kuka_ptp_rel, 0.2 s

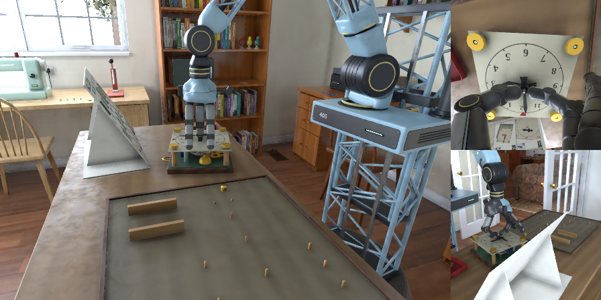R joints 16 25 1 118 -1 37 -82, 591 -149 97, 1 0 -100, 38 93 0, 9, tips 0 -19 158, 30 110 168, 0 13 159, -30 111 168. Torso joints 475. Base. Camera 912 663 396, -42 -83 -38, -89 45 2

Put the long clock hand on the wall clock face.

PTP_REL {A1 0.03, A2 0.15, A3 0.01, A4 0.00, A5 0.00, A6 -0.15, A7 -0.03}
GRIP(0.0)
